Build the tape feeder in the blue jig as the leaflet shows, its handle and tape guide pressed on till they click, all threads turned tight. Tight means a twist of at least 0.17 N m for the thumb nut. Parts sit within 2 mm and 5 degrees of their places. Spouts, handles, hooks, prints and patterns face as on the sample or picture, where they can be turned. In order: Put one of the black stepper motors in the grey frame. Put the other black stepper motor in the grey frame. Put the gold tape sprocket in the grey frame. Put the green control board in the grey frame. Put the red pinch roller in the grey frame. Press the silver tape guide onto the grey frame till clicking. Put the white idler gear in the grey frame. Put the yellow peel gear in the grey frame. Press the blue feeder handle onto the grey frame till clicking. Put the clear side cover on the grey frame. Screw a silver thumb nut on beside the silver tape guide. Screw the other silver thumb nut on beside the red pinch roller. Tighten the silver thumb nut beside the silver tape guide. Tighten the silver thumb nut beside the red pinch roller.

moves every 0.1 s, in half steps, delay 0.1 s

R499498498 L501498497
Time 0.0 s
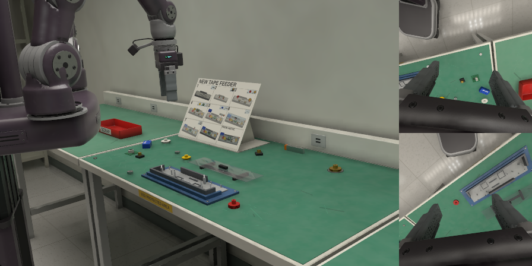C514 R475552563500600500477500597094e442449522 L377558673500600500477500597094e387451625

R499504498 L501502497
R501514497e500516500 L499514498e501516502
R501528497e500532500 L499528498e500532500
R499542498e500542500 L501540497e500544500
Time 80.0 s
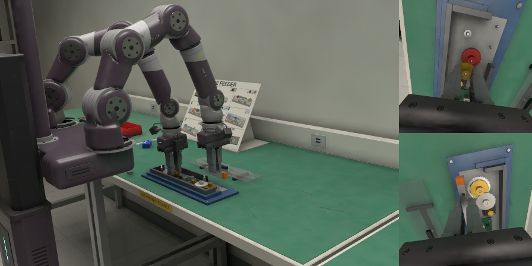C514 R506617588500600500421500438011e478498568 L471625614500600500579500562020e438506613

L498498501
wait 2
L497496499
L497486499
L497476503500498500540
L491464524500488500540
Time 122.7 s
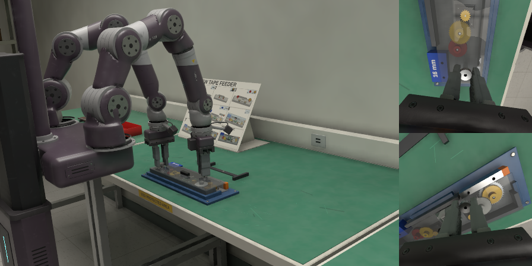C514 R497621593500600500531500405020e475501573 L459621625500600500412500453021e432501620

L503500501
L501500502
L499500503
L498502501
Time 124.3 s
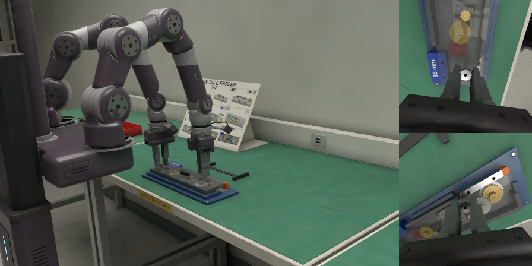C514 R497621593500600500531500405020e475501573 L459621625500600500412500453021e432501620

L502500499
L499500498
hold
hold
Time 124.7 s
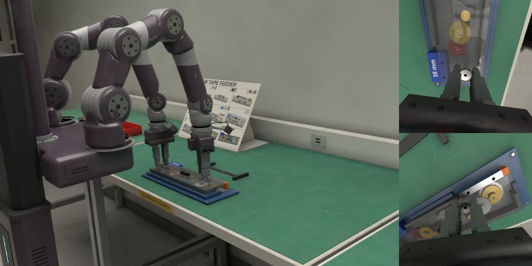C514 R497621593500600500531500405020e475501573 L460621626500600500412500453021e432501621

R499500498
R499504498500506500500 L499498498
R499504498500546500500
R499500498500588500500 L499498498500506500500
R499500498500610500500 L499498498500542500500
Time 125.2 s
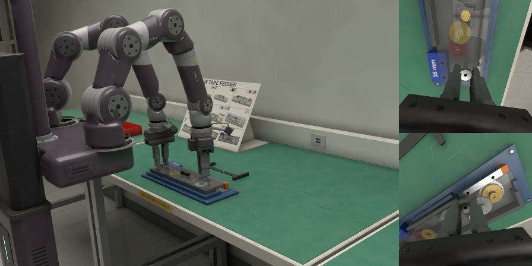C514 R497622593500600500526500403020e475501573 L460621626500600500412500453021e432501620

R499500498500616500500 L499498498500582500500
R499500498500616500500 L499498498500602500500
R499500498500614500500 L499498498498606501500
R499500498500614500500 L499498498498606501500
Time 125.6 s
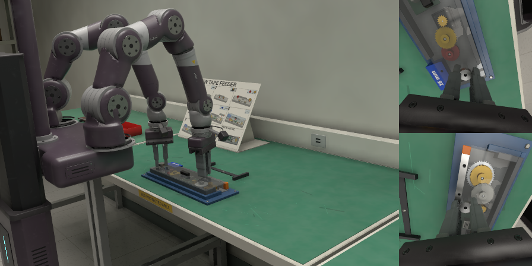C514 R497622593500600500441500419020e475501573 L459621625500600501400500499021e432501620

R499500498500616500500 L499498498498606501500
R499500498500614500500 L499498498500606500500
R500500500500614500500 L499498498500606500500
R500500500500614500500 L499498498500606500500
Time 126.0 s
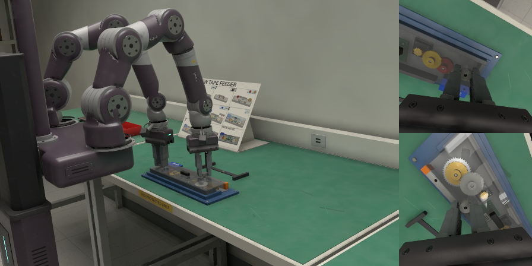C514 R497622593500600500401500489020e475501573 L459621626500600500428500569021e432501620

R500500500500616500500 L501498497498606501500
R500500500500616500500 L501498497498606501500
R500500500500616500500 L501498497497606499500
R500500500500616500500 L501498497499606498500
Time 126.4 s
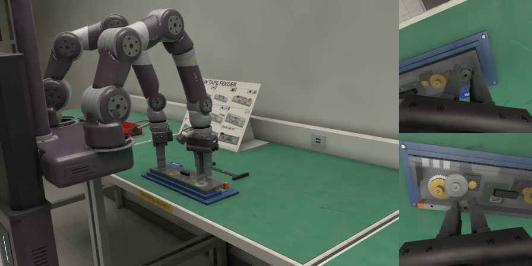C514 R497622593500600500424500566020e475501573 L459621626499600500496500600021e432501621

R500500500500616500500 L501498497499606498500
R499500498500614500500 L501496497498606501500
R499500498500614500500 L501496497498606501500
R499500498500616500500 L501496497499606498500
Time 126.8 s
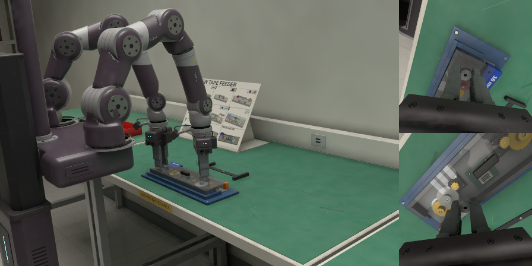C514 R497622593500600500487500599020e475501573 L459621626500600500559500581021e432501621

R499500498500616500500 L501498497499606498500
R499500498500614500500 L501496497498606501500
R499500498500614500500 L501496497500606500500
R499500498500616500500 L501496497499606498500
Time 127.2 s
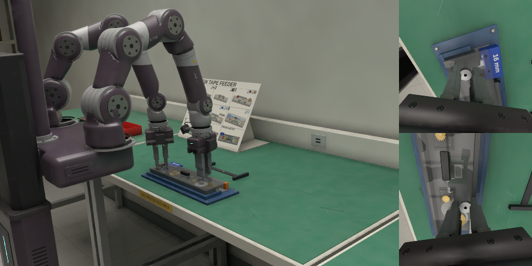C514 R497622593500600500572500569020e475501573 L459621626500600500600500508021e432501621

R499498498500614500500 L499496498497606499500
R499498498500614500500 L499496498498606501500
R499498498500610500500 L499496498500602500500
R499498498500592500500 L499496498499586498500
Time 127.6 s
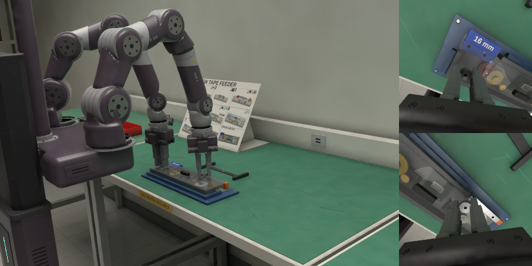C514 R497622593500600500600500504020e475501573 L460621626500600500583500444021e432501621

R499498498500560500511 L499496498500554500510
R499498498500494500500 L499496498500488500500
R499498498500430500500 L498498496500426500500
R497500499500396500500 L497500499500394500500
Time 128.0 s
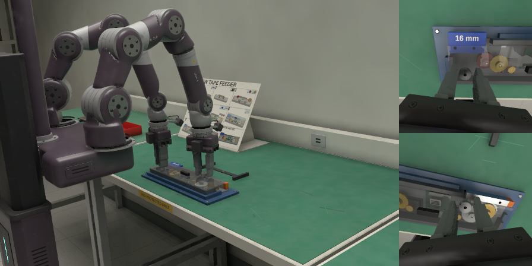C514 R497622593500600500590500456031e475501573 L460621625500600500551500414031e432500620

R498500501500390500500 L498500501502386499500
R498498501500392500500 L498500501502386499500
R500498500502390499500 L497498499500386500500
R499498498502390499500 L497498499500386500500
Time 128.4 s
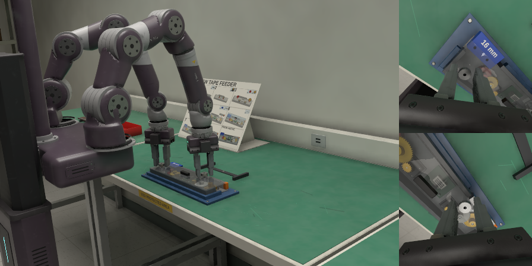C514 R497622593500600500595500530031e475501573 L460621626500600500597500476031e432501620

R497498499500390500500 L497498499500386500500
R497498499500392500500 L499498498502388499500
R497498499500392500500 L499498498502388499500
R497498499500392500500 L497500499500386500500
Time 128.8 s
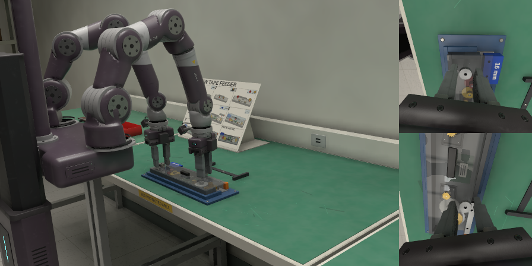C514 R497622593500600500545500589031e475501573 L460621625500600500584500555031e431500621

R498498501500390500500 L497500499500386500500
R500498500500390500500 L498498501500386500500
R499498498500390500500 L500498500500388500500
R497498499500392500500 L499498498500388500500
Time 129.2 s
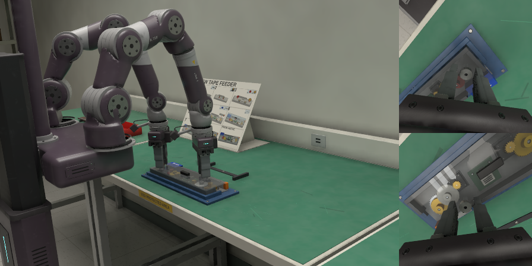C514 R497622593500600500477500597031e475501573 L460621625500600500526500596031e431501620

R497498499500392500500 L497498499500386500500
R498498501502390499500 L497498499500386500500
R500500500502390499500 L498498501500386500500
R499500498499390498500 L499498498500386500500
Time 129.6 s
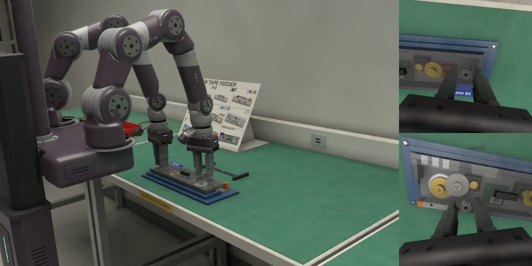C514 R497622593500600500410499544031e475501573 L460621625500600500439500579031e431500621

R497498499499390498500 L497500499502386499500
R497498499500390500500 L497500499502386499500
R497498499500392500500 L497498499500388500500
R499498498500392500500 L500498500500388500500
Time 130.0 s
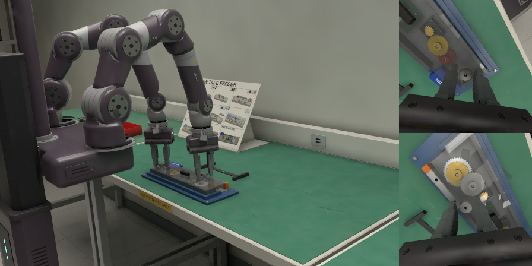C514 R497622593500600500406500467031e475501573 L460621625500600500400500509031e432501620

R498498501500392500500 L500498500500388500500
R498498501502392499500 L497498499502388499500
R498498501502394499500 L497498499502390499500
R499498498500412500500 L497498499500410500500
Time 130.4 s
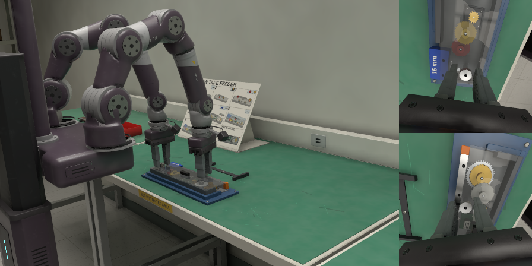C514 R497622593500600500457500410031e475501573 L460621625500600500425500434031e431501621

R499498498500436500500 L500498500500434500500
R497498499500466500500 L500500500500464500500
hold
L497498499
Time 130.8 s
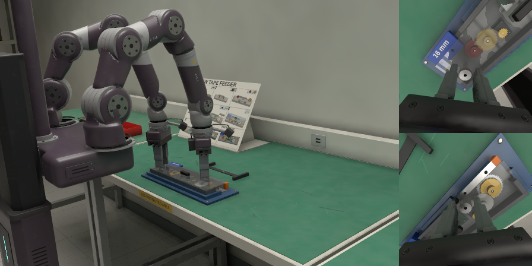C514 R497622593499600500504500400031e475501573 L460621625500600500466500406031e432501621

R500498500502500499469 L497498499500500500469
hold
R499500498
hold
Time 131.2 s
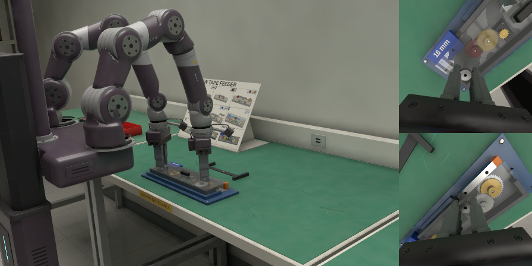C514 R497622593500600500505500400021e475501573 L460621625500600500467500406021e432501621

hold
hold
R499500498500546500500 L497498499500546500500
R499500498500590500500 L497498499500592500500
R499500498500610500500 L497498499500612500500
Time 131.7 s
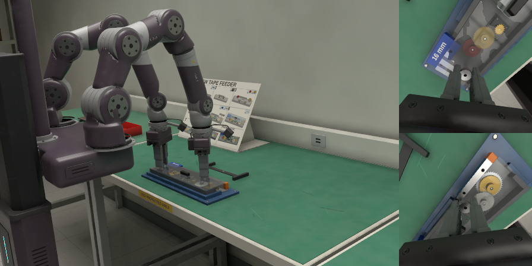C514 R497622593500600500484500401020e475501573 L460621625500600500447500415020e432501621

R499500498500610500500 L498498501500612500500
R499500498498610501500 L500498500500614500500
R500500500498610501500 L500498500500612500500
R500500500500612500500 L500498500497614499500
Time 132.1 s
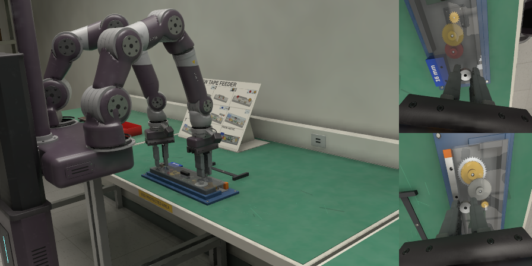C514 R497622593500600500419500442020e475501573 L459621625500600501402500480020e432501620

R500500500500610500500 L500498500498612501500
R500498500500610500500 L500498500500612500500
R500498500500610500500 L500498500500614500500
R500498500500610500500 L500498500500614500500
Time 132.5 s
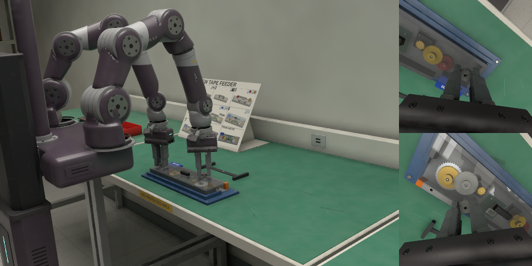C514 R497622593500600500402500518020e475501573 L459621625500600500418500558020e432501621

R500498500500610500500 L502498499500614500500
R500498500500610500500 L502498499500612500500
R500498500500610500500 L502498499498614501500
R500498500500610500500 L502498499498612501500
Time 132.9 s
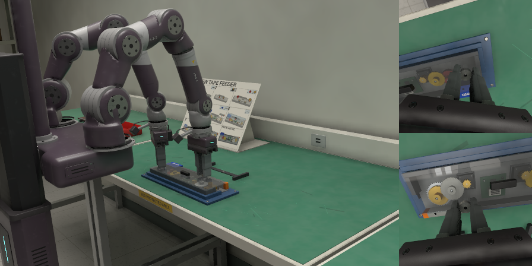C514 R497622593500600500444500583020e475501573 L459621626500600500486500599020e432501620

R500498500500610500500 L501498497499614498500
R500498500500610500500 L501498497499614498500
R500498500500610500500 L501498497497614499500
R502498499500610500500 L501498497497612499500
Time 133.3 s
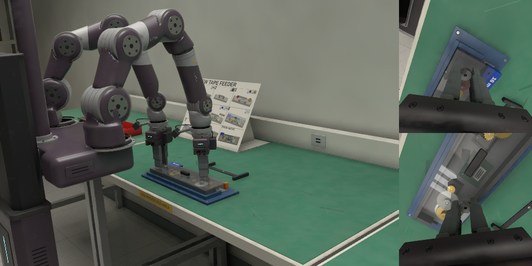C514 R496622593500600500520500598020e475501573 L459621626500600501563500577020e432501621

R501498497500610500500 L501498497498612501500
R501498497500610500500 L500498496500614500500
R501498497500610500500 L500498496500614500500
R501498497500608500500 L500498496498612501500
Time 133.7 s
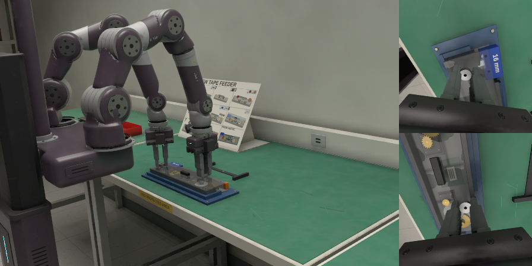C514 R497622593500600500578500562020e475501573 L459621626500600500599500517020e432501621

R499498498500610500500 L500498496498614501500
R499498498500610500500 L500498496498612501500
R499498498500606500500 L498498496498608501500
R499498498500588500500 L498498496498590501500
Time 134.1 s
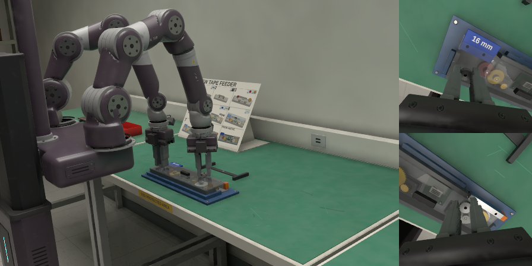C514 R497622593500600500599500488020e475501573 L460621626500600500580501440020e432501621

R499498498500556500511 L498498496499560498511
R499498498500490500500 L498498496499492498500
R499498498500430500500 L498498496500426500500
R499498498500398500500 L498498496500392500500
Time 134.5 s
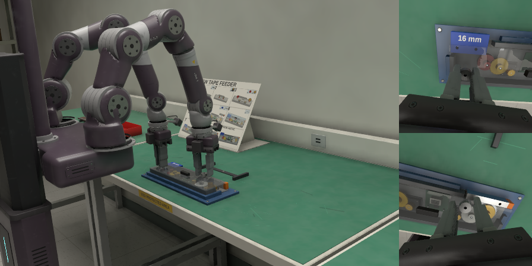C514 R497622593500600500592500461031e475501573 L460621626500600501558500419020e432500621

R499498498500390500500 L498498496500384500500
R499498498500390500500 L497498497500384500500
R497500499500392500500 L497498499500386500500
R497500499500392500500 L498498501500386500500
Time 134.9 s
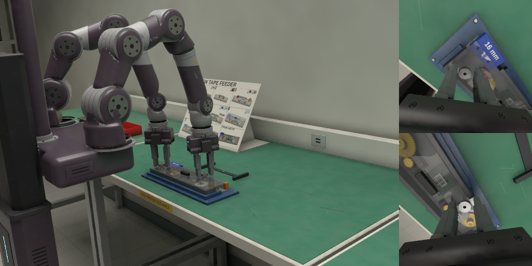C514 R497622593500600500593500537031e475501573 L460621625500600500599500488031e432500620

R497498499500390500500 L498498501500386500500
R497498499500390500500 L497498499500386500500
R497498499500392500500 L499498498500388500500
R497498499500392500500 L499498498500388500500
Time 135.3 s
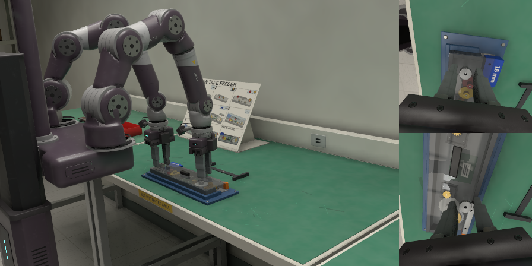C514 R497622593500600500538500592031e475501573 L460621625500600500576500565031e431500621

R500498500500392500500 L498500501500386500500
R500498500500390500500 L498500501500386500500
R497498499500390500500 L497498499501386502500
R497498499500390500500 L499498498503386501500
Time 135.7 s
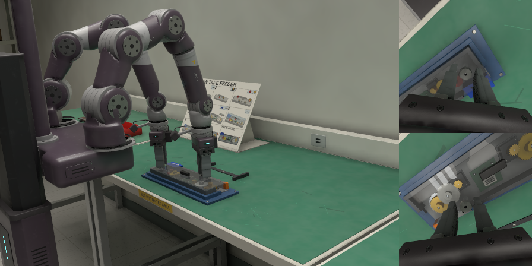C514 R497622593500600500462500592031e475501573 L460621626500600500505500600031e432501621

R497498499500392500500 L499498498502388499500
R500498500500392500500 L497498499500388500500
R498498501500392500500 L498498501500386500500
R497498499500392500500 L498500501502388499500
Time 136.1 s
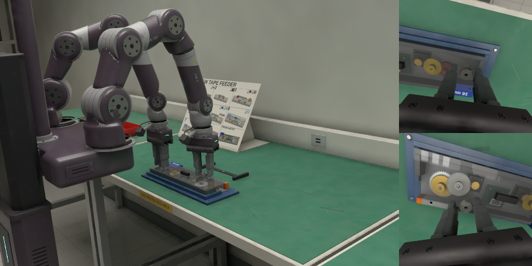C514 R497622593500600500407500538031e475501573 L460621625499600500430500572031e432500620

R497498499500392500500 L497500499502386499500
R499498498500392500500 L497498499500386500500
R499500498500390500500 L499498498500386500500
R498500501502390499500 L500498500502388499500
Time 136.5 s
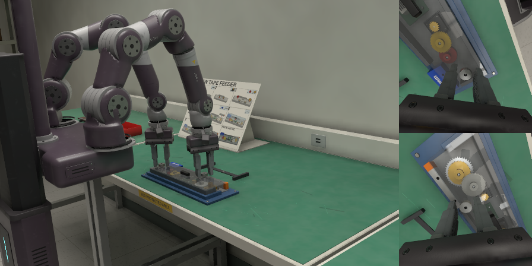C514 R497622593500600500404500470031e475501573 L459621625499600500400499508031e432501621

R498498501502392499500 L499498498502388499500
R497498499500392500500 L497498499502386499500
R499498498500394500500 L497498499500390500500
R499498498500412500500 L498498501500410500500
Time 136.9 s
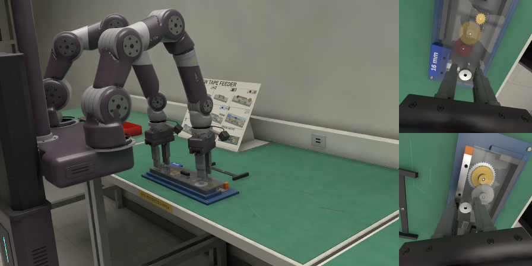C514 R497622593500600500463500407031e475501573 L460621625499600500434500425031e432501620

R497498499502438499500 L500498500502434499500
R498498501502466499500 L497500499502464499500
hold
R499498498499498498500
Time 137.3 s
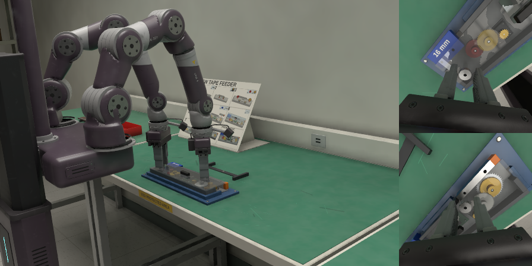C514 R497622593500600500501500400031e475501573 L459621625500600500468500405031e431501620

R497498499499500498469 L500498500500500500469
R497500499500500500500
hold
hold
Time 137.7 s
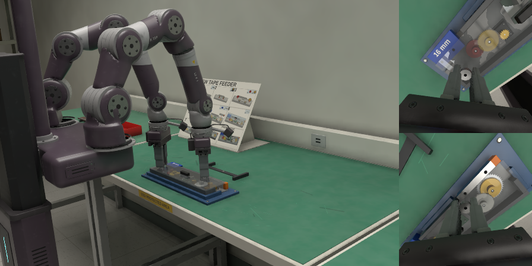C514 R497622593500600500501500400020e475501573 L460621625499600500469500405020e432501620

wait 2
R497500499500544500500 L499498498499546498500
R497500499500588500500 L499498498499592498500
R497500499500608500500 L500498500500612500500
R498500501500610500500 L500498500498614501500
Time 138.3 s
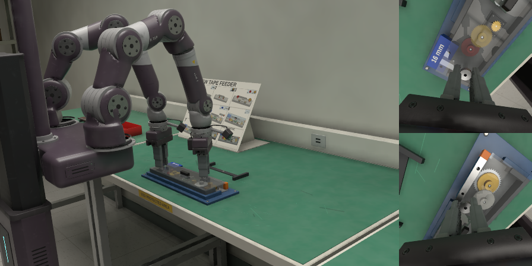C514 R497622593500600500472500404020e475501573 L460621625500600500440500420020e431501620

R498500501500610500500 L500498500498614501500
R498500501500608500500 L500498500498614501500
R498500501501608502500 L500498500498614501500
R498500501501608502500 L500498500498612501500
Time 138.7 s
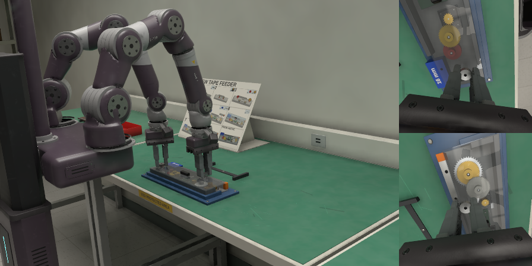C514 R497622593500600500412500453020e475501573 L459621625500600501401500490020e432501620

R500500500500610500500 L500498500498612501500
R500500500500610500500 L500498500500614500500
R501500502500608500500 L500498500499614498500
R501500502500608500500 L502498499499614498500
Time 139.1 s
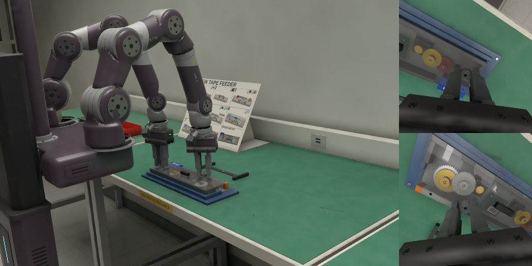C514 R497622593500600500402500520020e475501573 L459621625500600500418500557020e432501621

R501500502500608500500 L502498499500614500500
R501500502500608500500 L502498499500614500500
R503500501502608499500 L501498497498614501500
R503500501502608499500 L501498497498614501500
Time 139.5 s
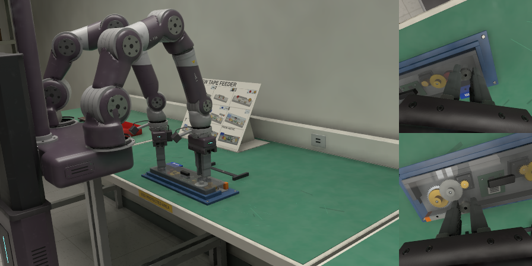C514 R496622593500600499453500588020e475501574 L459621626500600500497500600020e432501621

R502500499502610499500 L501498497497614499500
R502500499500610500500 L501498497497614499500
R502500499500608500500 L501498497500612500500
R502500499500608500500 L501498497500612500500
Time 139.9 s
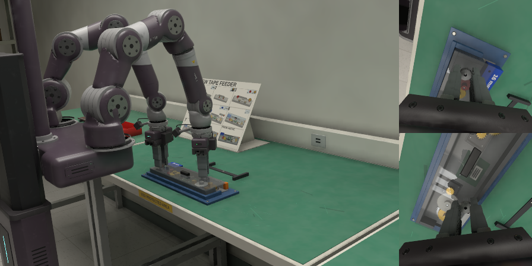C514 R496622593499600500529500596020e475501573 L459621626500600500572500570020e432501621

R502498499499608498500 L500498496500614500500
R501498497499610498500 L500498496498616501500
R501498497500608500500 L500498496498614501500
R501498497500610500500 L500498496498614501500
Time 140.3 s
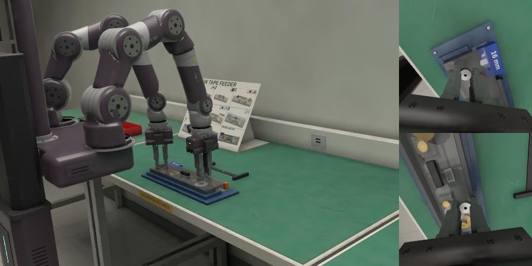C514 R496622593500600500588500547020e475501574 L459621626500600501600500495020e432501621

R501498497500608500500 L498498496498612501500
R501498497500606500500 L498498496498610501500
R500498496500586500500 L498498496500592500500
R498498496500556500511 L498498496500558500511
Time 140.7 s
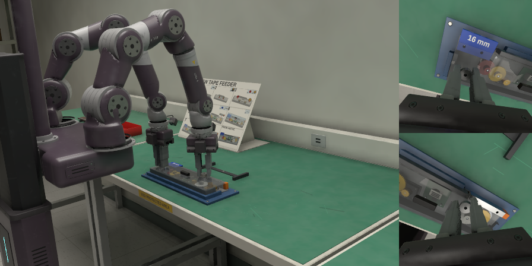C514 R497622593500600500596500471020e476501573 L460621626500600500565501424020e432501621

R498498496500490500500 L498498496500490500500
R499498498500428500500 L498498496500426500500
R500498500499396498500 L497498499500394500500
R498500501499390498500 L498498501500386500500
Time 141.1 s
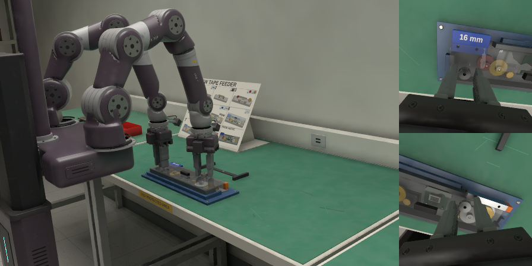C514 R497622593500600500593500463031e476501573 L460621625500600501557501418031e432501620

R497500499500392500500 L498500501502386499500
R497498499500392500500 L498500501502388499500
R499498498500392500500 L497498499500388500500
R497498499500390500500 L499498498500388500500
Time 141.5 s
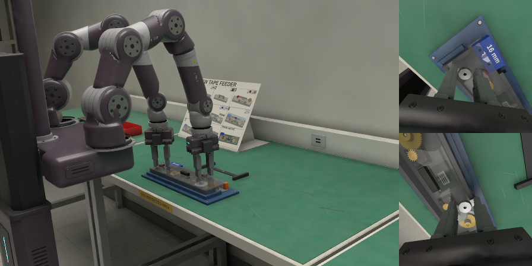C514 R497622593500600500592500539031e475501573 L460621625500600500599500486031e432501620

R498498501500392500500 L499498498500388500500
R498498501500392500500 L497498499502386499500
R499498498500390500500 L498498501502386499500
R499498498500390500500 L497498499500386500500
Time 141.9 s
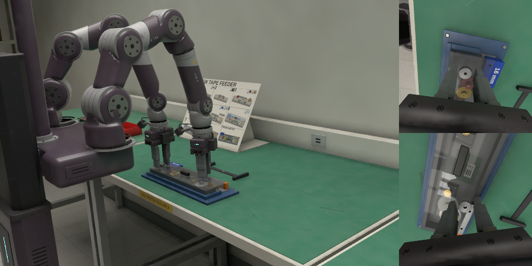C514 R497622593500600500527500596031e475501574 L460621625500600500571500570031e432501620

R497498499500390500500 L497498499500386500500
R497498499500392500500 L497500499500388500500
R497498499500390500500 L500500500500386500500
R500498500500390500500 L500498500500386500500
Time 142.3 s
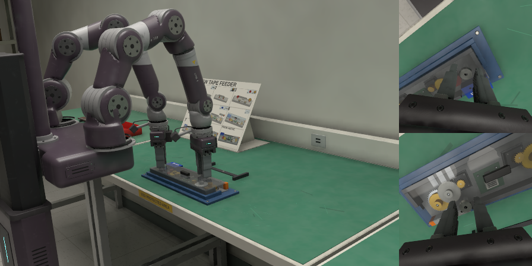C514 R497622593500600500451500587031e475501573 L459621625500600500498500600031e432501620

R498500501500390500500 L499498498500386500500
R497500499500392500500 L497498499500388500500
R497498499500390500500 L497498499502386499500
R499498498502392499500 L498498501502388499500
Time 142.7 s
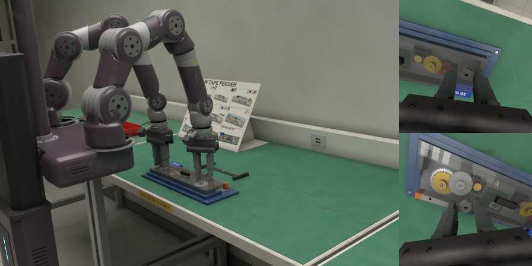C514 R497622593500600500403500526031e476501573 L460621625500600500425500566031e432501621

R499498498502392499500 L497500499500388500500
R497498499499390498500 L497500499500386500500
R498498501499390498500 L499498498500386500500
R498498501500390500500 L500498500500388500500
